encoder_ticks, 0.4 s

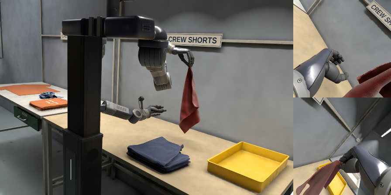R joints -29 65 -17 68 -61 -115 55, 578 -79 518, 29 -41 -86, 50 -71 50, 0, tips 14 41 125, 22 54 127, 3 52 126, -13 47 122, -28 48 109. L joints 44 -17 -58 78 35 30 44, 510 50 221, 84 -54 -1, -54 -84 0, 42, tips 15 -18 124, 21 -75 125, 4 -75 125, -12 -76 122, -28 -77 109. Torso joints 780. Base. Camera -707 -928 612, 72 67 -20, 69 -72 6
1716,2782,1856,2824,1355,735,2674,0,14,41,125,22,54,127,3,52,126,-13,47,122,-28,48,109,2549,1855,1386,2933,2452,2394,2543,42,15,-18,124,21,-75,125,4,-75,125,-12,-76,122,-28,-77,109,780,0,0,2048

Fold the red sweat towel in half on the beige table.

1718,2781,1856,2825,1355,735,2673,0,20,80,104,19,30,115,5,40,119,-13,47,122,-28,48,109,2550,1855,1384,2933,2452,2394,2542,42,15,-18,124,21,-75,125,4,-75,125,-12,-75,122,-28,-77,109,780,-3,96,2046
